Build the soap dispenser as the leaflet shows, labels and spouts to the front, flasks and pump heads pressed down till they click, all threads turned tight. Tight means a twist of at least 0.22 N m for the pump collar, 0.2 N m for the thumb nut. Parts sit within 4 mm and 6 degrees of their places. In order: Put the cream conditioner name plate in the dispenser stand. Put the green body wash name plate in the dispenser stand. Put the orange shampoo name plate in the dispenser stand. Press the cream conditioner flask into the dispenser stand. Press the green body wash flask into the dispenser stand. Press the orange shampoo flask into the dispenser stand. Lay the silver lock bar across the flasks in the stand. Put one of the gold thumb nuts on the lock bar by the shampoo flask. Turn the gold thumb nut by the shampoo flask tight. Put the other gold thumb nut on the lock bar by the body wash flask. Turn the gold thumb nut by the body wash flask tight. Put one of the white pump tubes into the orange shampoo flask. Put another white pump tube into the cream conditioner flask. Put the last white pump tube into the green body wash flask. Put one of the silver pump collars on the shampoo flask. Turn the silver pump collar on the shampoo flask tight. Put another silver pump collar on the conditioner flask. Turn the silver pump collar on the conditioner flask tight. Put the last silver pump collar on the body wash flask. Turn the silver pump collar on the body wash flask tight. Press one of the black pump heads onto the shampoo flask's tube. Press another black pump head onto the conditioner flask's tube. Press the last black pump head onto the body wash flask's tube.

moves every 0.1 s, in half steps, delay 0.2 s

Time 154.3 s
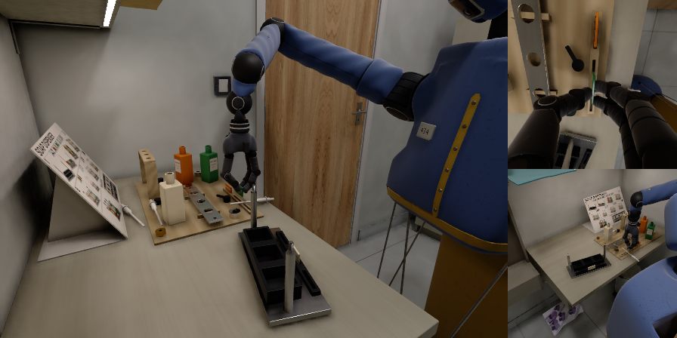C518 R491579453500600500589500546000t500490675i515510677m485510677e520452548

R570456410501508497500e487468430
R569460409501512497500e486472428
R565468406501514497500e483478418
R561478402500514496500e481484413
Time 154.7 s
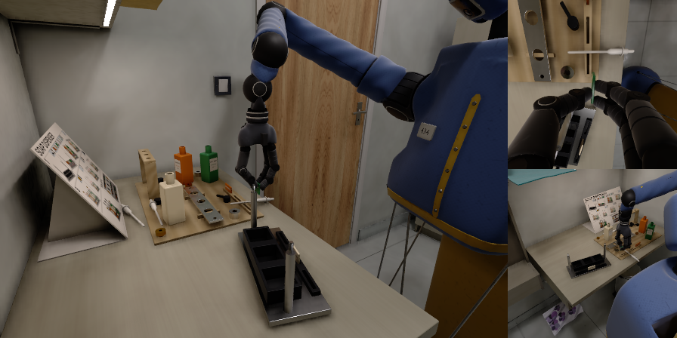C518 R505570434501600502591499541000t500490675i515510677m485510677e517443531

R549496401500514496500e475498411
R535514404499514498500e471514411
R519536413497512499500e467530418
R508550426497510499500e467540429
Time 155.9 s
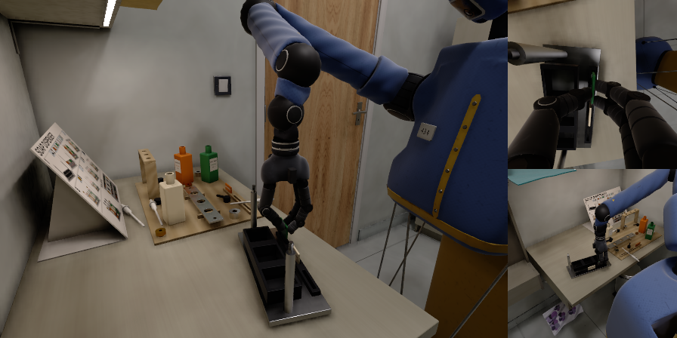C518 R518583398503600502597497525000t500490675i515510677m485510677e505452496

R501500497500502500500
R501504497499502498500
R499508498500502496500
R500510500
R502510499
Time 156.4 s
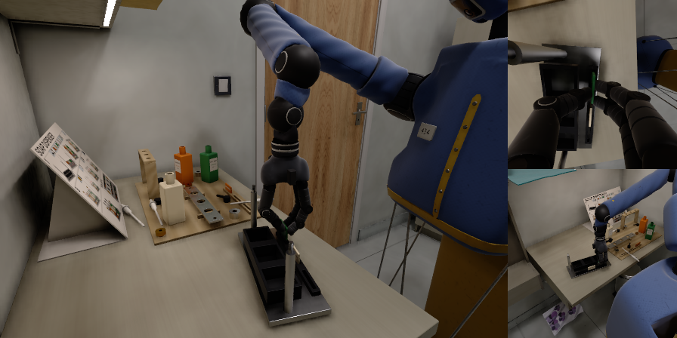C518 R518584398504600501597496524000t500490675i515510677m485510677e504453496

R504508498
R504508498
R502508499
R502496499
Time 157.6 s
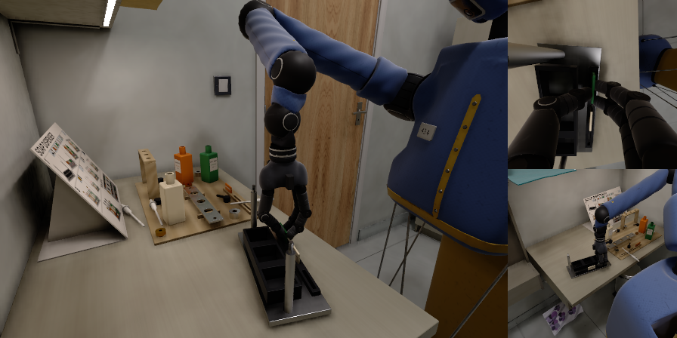C518 R518586398505600501597495524000t500490675i515510677m485510677e503455496

hold
hold
hold
hold
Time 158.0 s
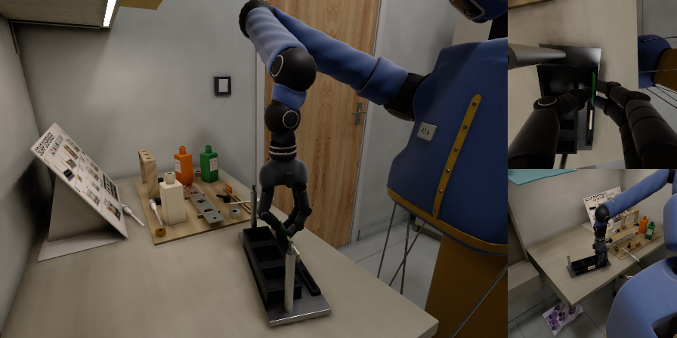C518 R518585398505600501597495524000t500490675i515510677m485510677e503454496

R504500500498498501500
R504502500
R503506501
R502508499
R501508497
R501506497
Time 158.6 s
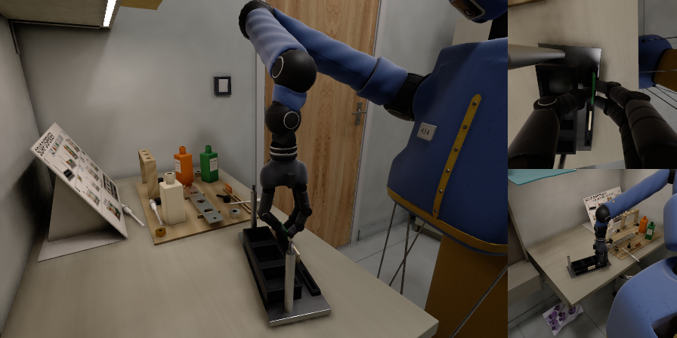C518 R518586398505600501597495524000t500490675i515510677m485510677e503455497

R502506499
R502504499
hold
hold
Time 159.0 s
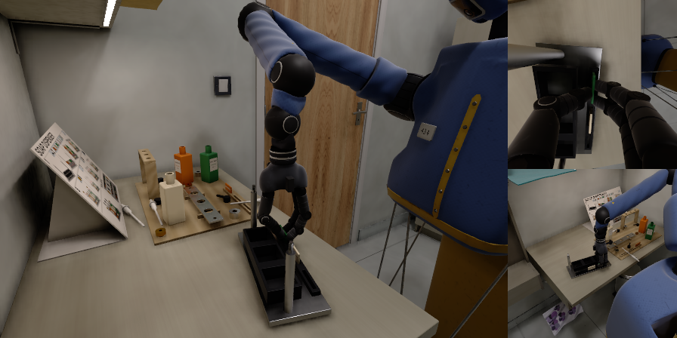C518 R518588398505600501597495524000t500490675i515510677m485510677e502457496

Rt500516492i500485493m500486494
R502496499t500505498i500495498m500496498
R502494499t500499500i500501500m500501500
R504492498t500498500i500502500m500502500
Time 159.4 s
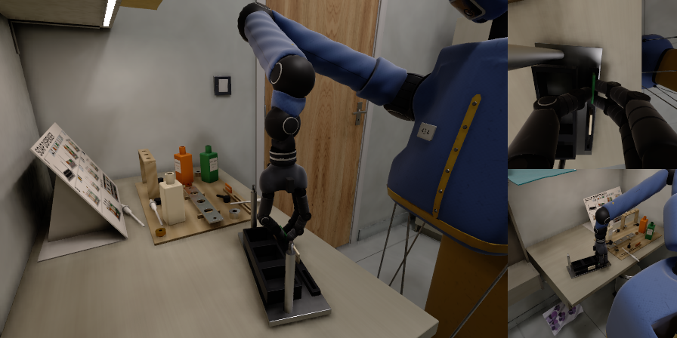C518 R518588398505600501597495524000t500489676i515511678m485511677e502456496

R504488498t500497500i500503500m500503500
R502484499t500496500i500504500m500504500
R502474499t500489500i500509500m500510500
R503462501
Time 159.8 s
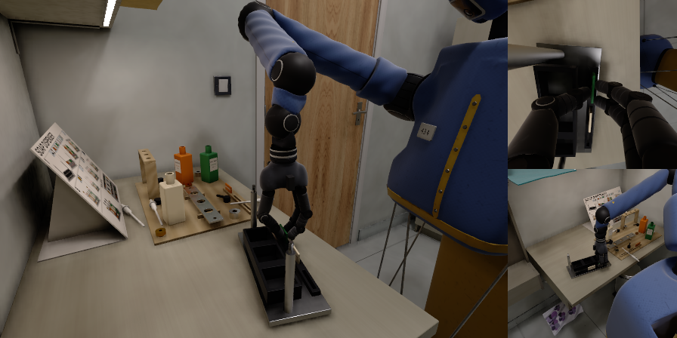C518 R518586398505600500597495524006t500486676i515514678m485514678e503455497

R506446508500498500500i500506500e519464519
R508430519503496501500i500503500
R506424537503494501500
R501430556503494501500
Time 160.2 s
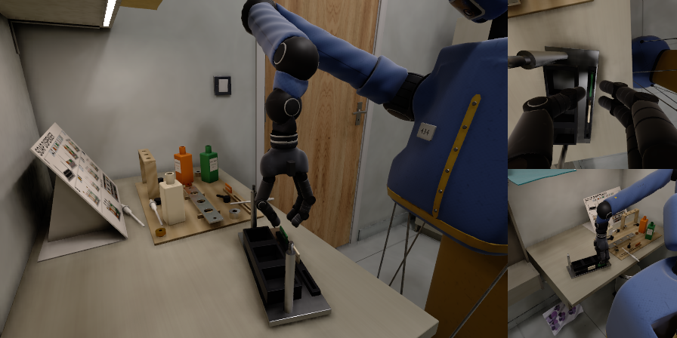C518 R518575401504600501597496526024t500476676i515522678m485522678e507447501

R485446578503492501500
R472464592502490499500e532484594
R459486601502490499500e529500600
R451502603502490499500e524514600
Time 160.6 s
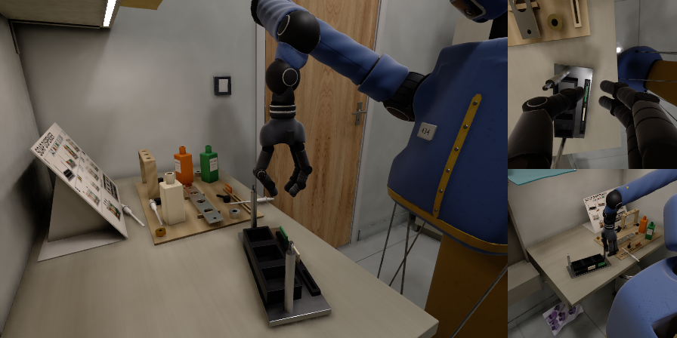C518 R515564417504600502595496532024t500476676i515522678m485523678e514441519

R446516602500490500500e520526596
R440522600501490502500e520530592
R437528599501492502500e520534584
R436532596499492503500e520538580
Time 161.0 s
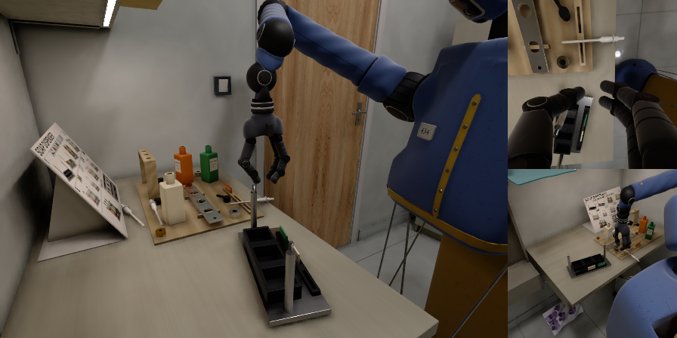C518 R503567439504600501592496539024t500476676i515522678m485523678e520445540

R436534593499492503500e520538576
R435534594500492504500e521536568
R435534594500492504500
R435530591500492504500
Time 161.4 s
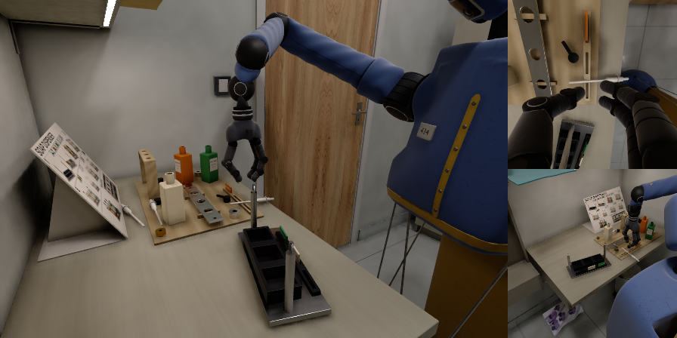C518 R489574461503600500590497544025t500476676i515522678m485523678e525453557

R447526576501494506500
R462520557501496506500e514520531
R482514530
R493510508502498504500
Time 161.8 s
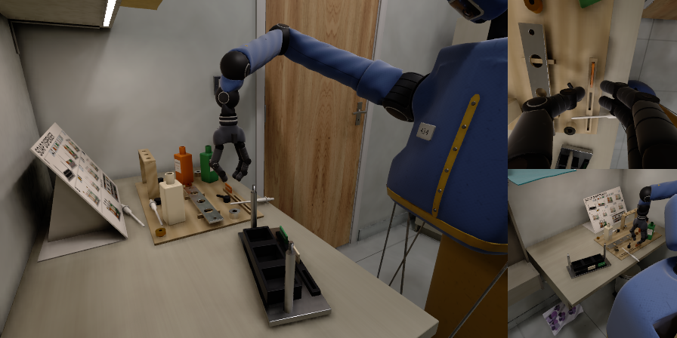C518 R477581478501600499587499549025t500476676i515522678m485523678e529459567

R499508498
hold
hold
hold
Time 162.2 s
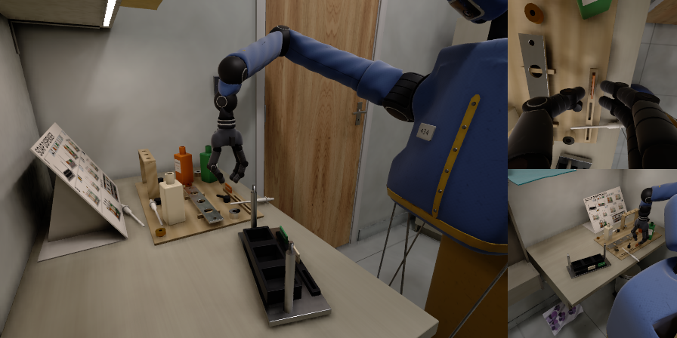C518 R476583479500600500587500549025t500476676i515522678m485523678e529460568

R502504499500502500500t500503500i500496500m500496500
R502514499500504500500
R502524499500504500500t500503500i500496500
R502526499t500503500i500496500m500496500
R502522499t500503500i500496500m500496500
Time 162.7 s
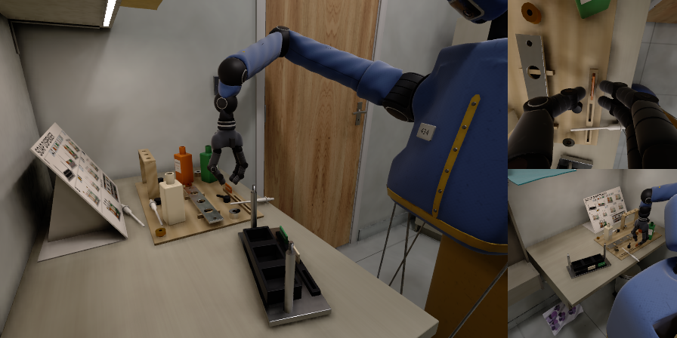C518 R476585479500600500588500548019t500478676i515519678m485520678e528462568

R504512498t500503500i500496500m500496500
R504504498t500503500i500496500m500496500
Rt500503500i500496500m500496500
Rt500503501i500496500m500496500
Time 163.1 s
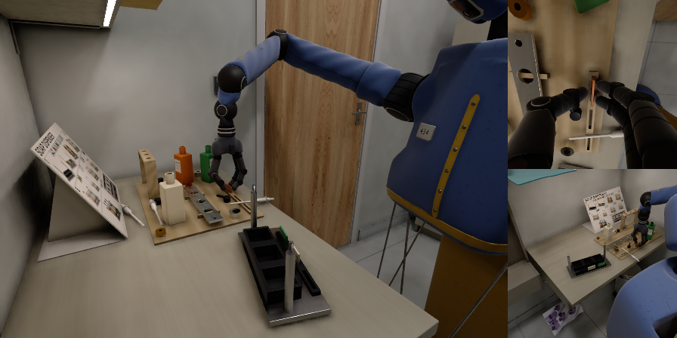C518 R476590479500600500588500547012t500482676i515515678m485516678e527464568

Rt500503501i500495500m500496500
Rt500504500i500495500m500496500
Rt500505500i500495500m500496500
Rt500501500i500499500m500500499
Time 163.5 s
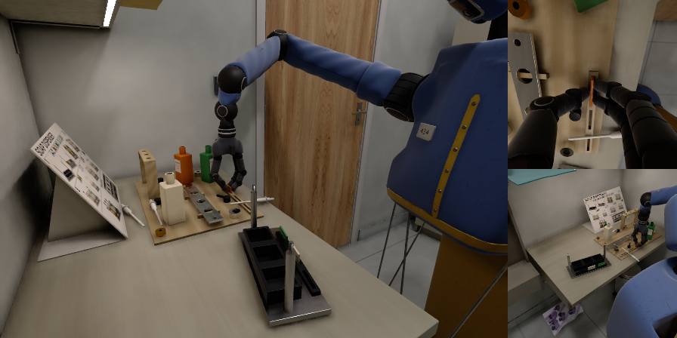C518 R476590479500600500588500547004t500485677i515511678m485511678e527464568

Rt500510495i500492496m500493497
Rt500520490i500484492m500485493
Rt500526485i500479489m500480490
Rt500525486
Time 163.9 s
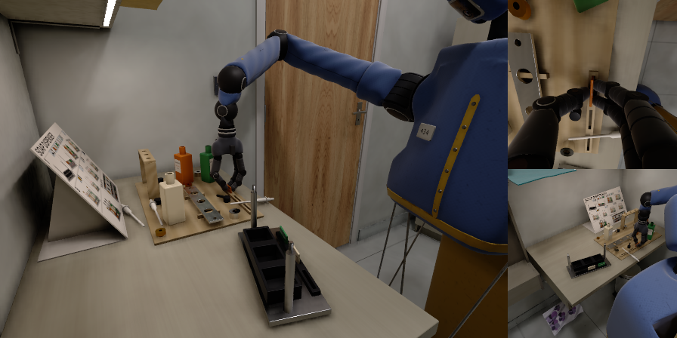C518 R476590479500600500588500547000t500487676i515509678m485510677e527464568

Ri500479490m500481491
R502494499i500479489
R502484499
R504474495
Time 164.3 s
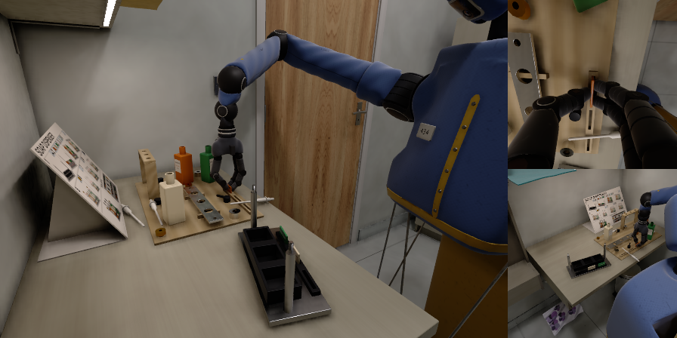C518 R476590479500600500588500547000t500488676i515509678m485509677e527464568

R515466485500502500500e506484499
R531464472e504480495
R553458451500504500500e500476484
R570454431499506498500e495472473
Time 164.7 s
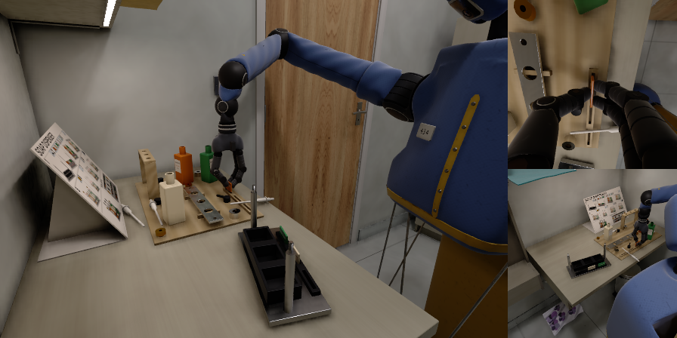C518 R478585477500600499589500546000t500488676i515509678m485509677e528461567

R579454419501506497500e487472464
R579460415500506496500e483472455
R574466410500506496500e480470445
R573468407500506496500e476472438
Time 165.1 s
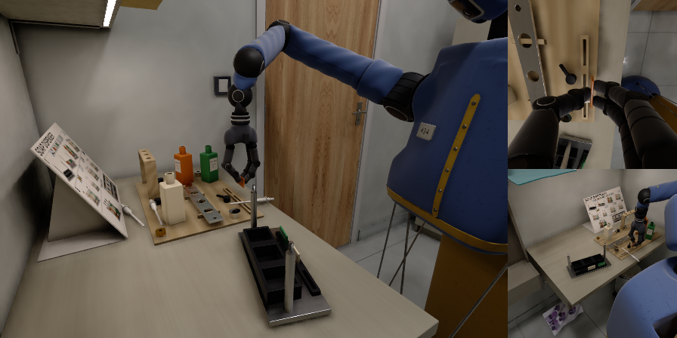C518 R493576463500600500590500543000t500488675i515509678m485509677e526453559

R570472401500506496500e473476428
R568476398500508496500e471476420
R562482395500508496500e470480414
R555486391498506496500e470484405
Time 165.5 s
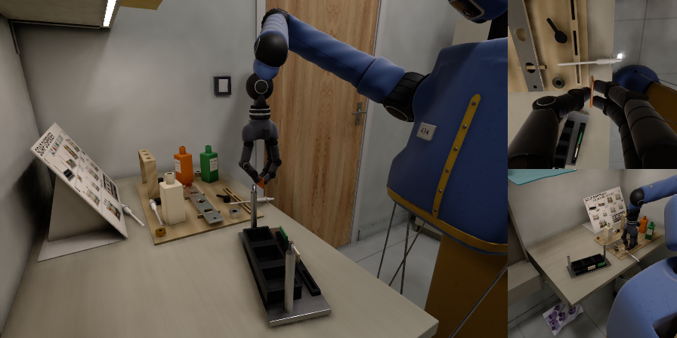C518 R508570443502600500592498538000t500488675i515509678m485509677e520446542

R552490389498506496500e470490401
R545492385501506497500e469492392
R538496384501506497500e471500391
R535500384499506498500e476504391
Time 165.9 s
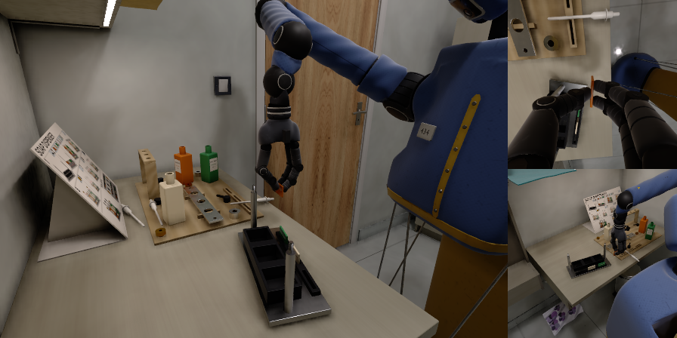C518 R519567419504600500594496533000t500488675i515509678m485509677e514442518

R530506382499506498500e479508389
R523510381499506498500e483512387
R516516382499504498500e486518385
R513522384500504500500e489524386
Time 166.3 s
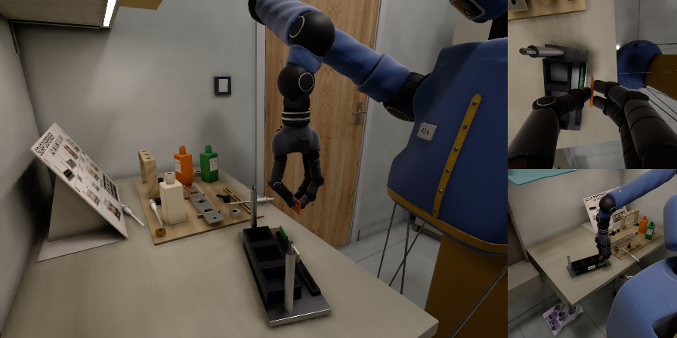C518 R525568394505600501596495529000t500488675i515509678m485509677e510442491

R508532392500504500500e491532394
R502540406498504501500e490536410
R501540438
R499536469498502501500
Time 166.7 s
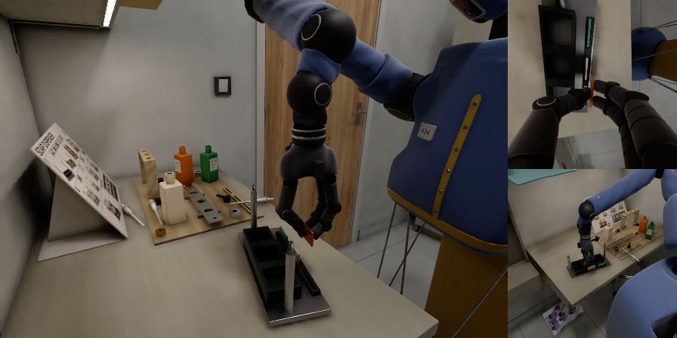C518 R527574370506600502596493526000t500488675i515509678m485509677e508447467

R501530488
R501520497
R502510499
hold
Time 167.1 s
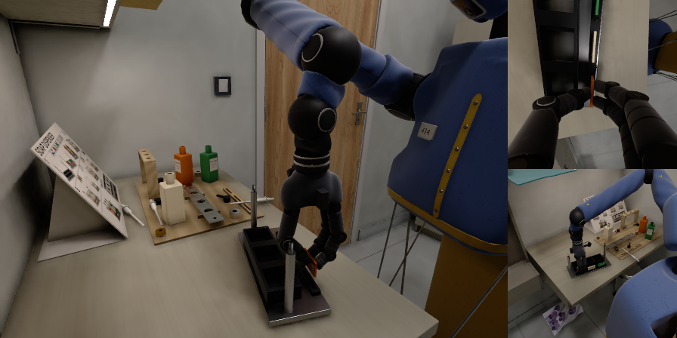C518 R527582363506600502597493525000t500488675i515509678m485509677e506452462

hold
hold
R501500497
R501504497500502500500
R503508496500504500500
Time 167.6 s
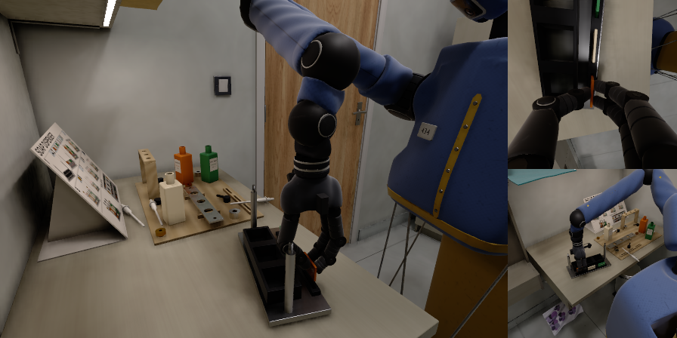C518 R527583363506600501597494525000t500488675i515509678m485509677e506453462

R503510496
R503510496
R504508498t500524488i500478489m500480491
R502508499
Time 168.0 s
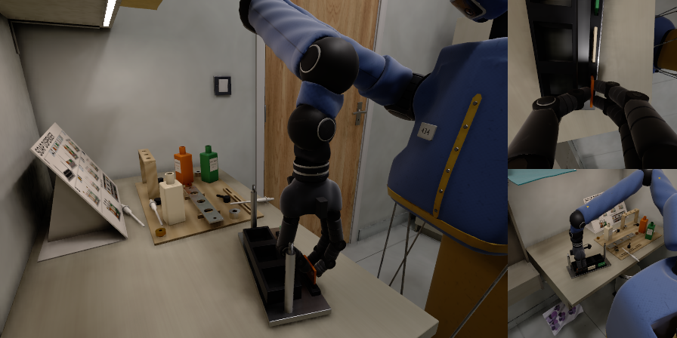C518 R527585363506600501597494523000t500488675i515509678m485509677e505455461

R502510499
R502510499
R502508499
R502506499
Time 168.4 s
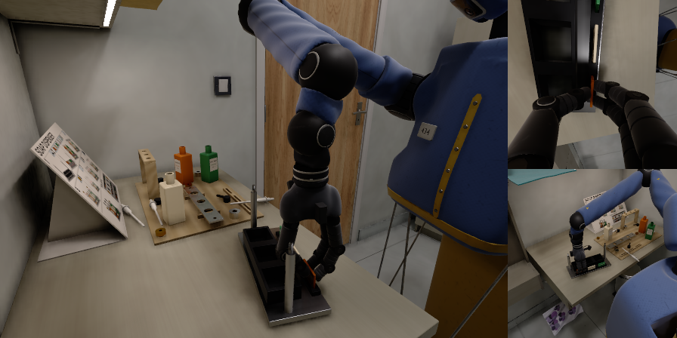C518 R527587363506600501597494523000t500488676i515509678m485509677e504456461

R502506499
R502504499
R502498499
hold
